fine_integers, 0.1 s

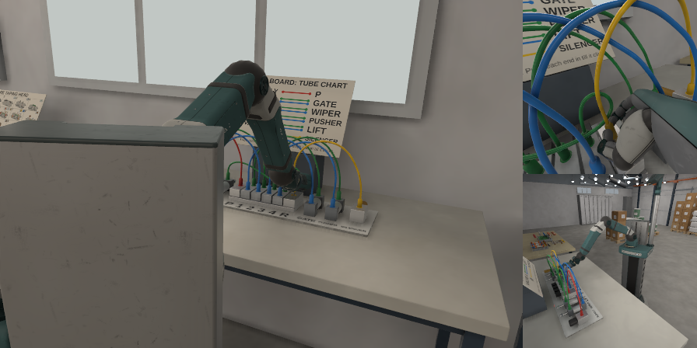R 752 -294 68, 75 24 -62, 31 -95 1, 1, tips 18 35 105, 18 57 108, 6 45 63. Base. Camera -520 -152 502, 96 -2 -29, -1 -100 4
75237,-29405,6835,-26771,-4298,-13071,99,1808,3516,10544,1844,5746,10806,632,4484,6259,0,0,0

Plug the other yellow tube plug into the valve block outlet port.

75180,-29412,6640,-26757,-4295,-13037,55,2006,5170,9603,2226,3977,9668,625,4438,6281,4,0,-4
